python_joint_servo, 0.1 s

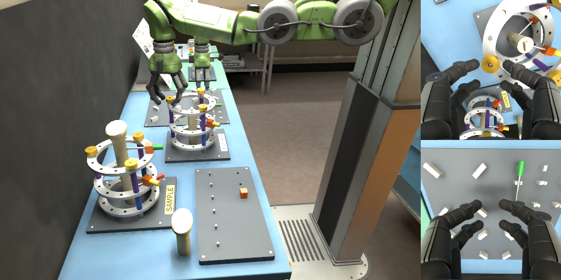R joints 19 -19 73 36 35 -110 -76, 469 -333 75, 0 0 -100, -3 100 0, 24, tips 18 -20 147, 18 20 146, -18 21 146, -18 -20 146. L joints -20 21 52 26 42 -122 44, 592 15 177, 1 1 -100, -95 30 0, 34, tips 18 25 146, 18 -25 146, -18 -25 147, -18 24 146. Torso joints 819. Base. Camera 524 857 564, -6 -84 -54, -100 8 0
right.servo_j([0.332, -0.330, 1.274, 0.636, 0.614, -1.915, -1.318])
right.gripper.move(0.024)
right.move_thumb(0.018, -0.020, 0.147)
right.move_index(0.018, 0.020, 0.146)
right.move_middle(-0.018, 0.021, 0.146)
right.move_ring(-0.018, -0.020, 0.146)
left.servo_j([-0.345, 0.374, 0.903, 0.448, 0.728, -2.131, 0.771])
left.gripper.move(0.034)
left.move_thumb(0.018, 0.025, 0.146)
left.move_index(0.018, -0.025, 0.146)
left.move_middle(-0.018, -0.025, 0.147)
left.move_ring(-0.018, 0.024, 0.146)
torso.move(0.819)
base.move(0.000, 0.000, 0.000)

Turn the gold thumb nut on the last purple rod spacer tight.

right.gripper.move(0.025)
right.move_thumb(0.018, -0.021, 0.147)
right.move_ring(-0.018, -0.021, 0.146)
left.servo_j([-0.348, 0.316, 1.019, 0.369, 0.714, -2.096, 1.271])
left.move_ring(-0.018, 0.023, 0.146)
